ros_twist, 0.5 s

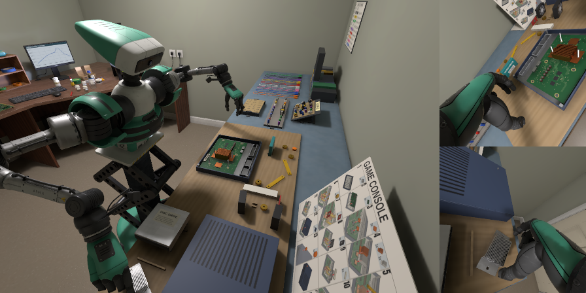R 375 -530 66, 0 0 -100, 82 -58 0, 55, tips 15 -1 124, 15 95 125, 6 43 74, -10 40 66, -21 39 60. L 400 320 162, 1 1 -100, -91 42 -1, 60, tips 15 -9 124, 24 -83 125, 6 -84 125, -10 -40 66, -21 -39 59. Base. Camera 698 -702 644, -29 78 -55, 94 34 -1

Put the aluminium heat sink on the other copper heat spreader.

right_twist: {linear: {x: 0.002, y: 0.002, z: -0.047}, angular: {x: -0.01, y: -0.01, z: 0.02}}
right_gripper: {position: 0.055}
right_thumb: {thumb_x: 0.000, thumb_y: 0.000, thumb_z: 0.000}
right_index: {index_x: 0.000, index_y: 0.000, index_z: 0.000}
right_middle: {middle_x: 0.000, middle_y: 0.000, middle_z: 0.000}
right_ring: {ring_x: 0.000, ring_y: 0.000, ring_z: 0.000}
right_little: {little_x: 0.000, little_y: 0.000, little_z: 0.000}
left_twist: {linear: {x: 0.000, y: 0.000, z: 0.000}, angular: {x: 0.00, y: 0.00, z: 0.00}}
left_gripper: {position: 0.060}
left_thumb: {thumb_x: 0.000, thumb_y: 0.000, thumb_z: 0.000}
left_index: {index_x: 0.000, index_y: 0.000, index_z: 0.000}
left_middle: {middle_x: 0.000, middle_y: 0.000, middle_z: 0.000}
left_ring: {ring_x: 0.000, ring_y: 0.000, ring_z: 0.000}
left_little: {little_x: 0.000, little_y: 0.000, little_z: 0.000}
cmd_vel: {linear: {x: 0.000, y: 0.000}, angular: {z: 0.000}}
